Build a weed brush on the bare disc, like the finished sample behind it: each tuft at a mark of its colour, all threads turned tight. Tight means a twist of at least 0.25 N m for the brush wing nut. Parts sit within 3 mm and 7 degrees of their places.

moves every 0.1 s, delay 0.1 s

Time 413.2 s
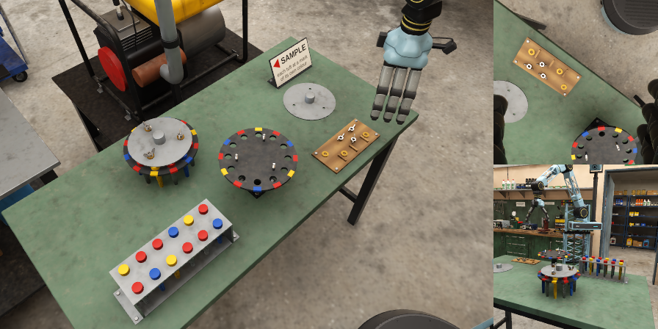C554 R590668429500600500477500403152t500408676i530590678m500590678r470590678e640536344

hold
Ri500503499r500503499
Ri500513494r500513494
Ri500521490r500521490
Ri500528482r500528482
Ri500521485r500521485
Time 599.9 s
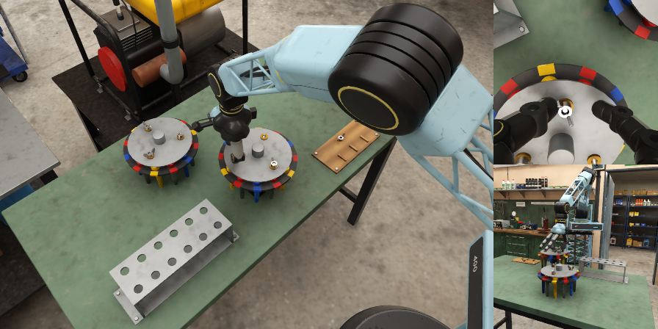C554 R488713418498600509471491595039t500467676i530622659m500529678r470624657e542576335

R491499514e496509509
R496500514t500502500e498507509
R500500512t500503499e500505508
R501500508t500504499e501502505
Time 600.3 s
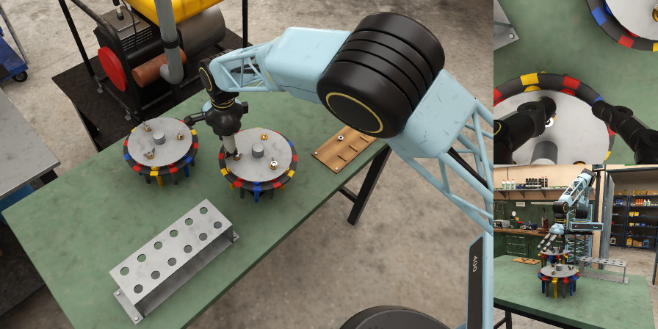C554 R485713423498600508471491595041t500465677i530622659m500529678r470624657e541579338

Rt500505499e501500502
Rt500505499
Rt500505499
Rt500505499
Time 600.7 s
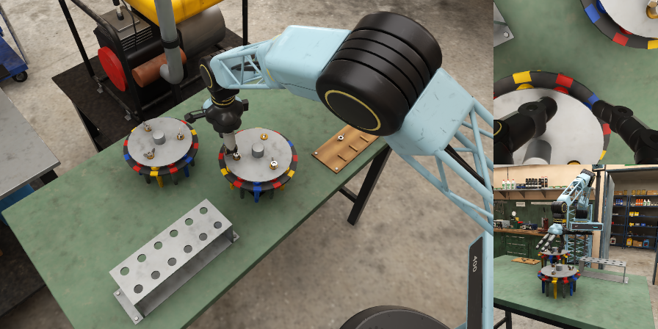C554 R485713424498600508472491595039t500467676i530622659m500529678r470624657e541580338

hold
R501500501
R504500506
R508500510
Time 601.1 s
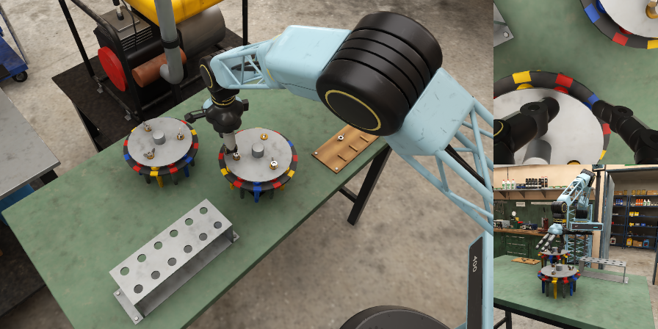C554 R485713425498600509472491595037t500469676i530622659m500529678r470624657e541580339

R512500511
R514500508
R514500504
R512500501
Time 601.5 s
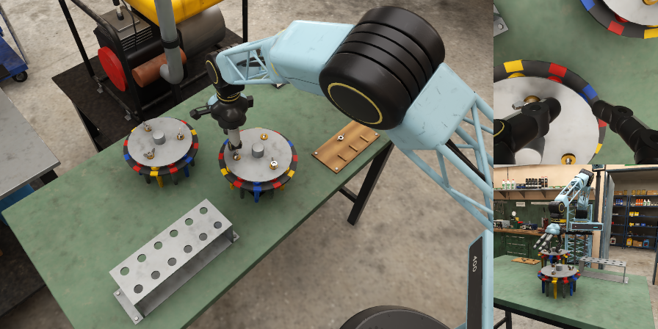C554 R489713428497600509472491596034t500472675i530622659m500529678r470624657e543578341

R508501499t500497501
Rt500495501
Rt500494502
Rt500493502
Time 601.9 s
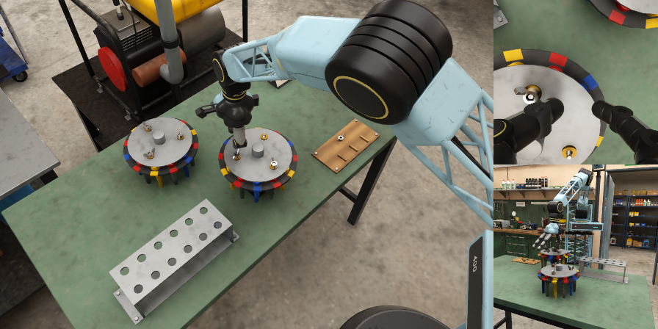C554 R491712428497600509472491596032t500474674i530622659m500529678r470624657e544577341

Rt500492502
R504502497t500491502
R509502494t500490502
R512502490t500489502
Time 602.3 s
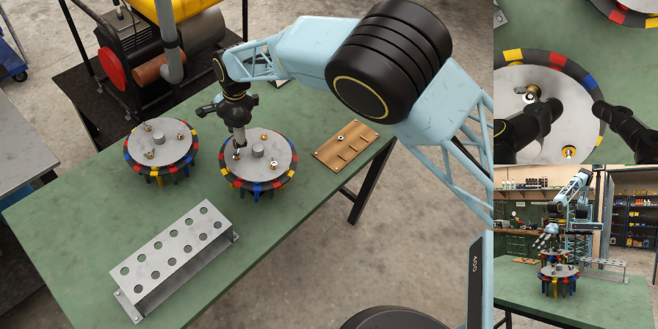C554 R492712428497600509472491596033t500473675i530622659m500529678r470624657e544577341

R512502486t500488502
R508502486t500487503
Rt500485503
Rt500482504
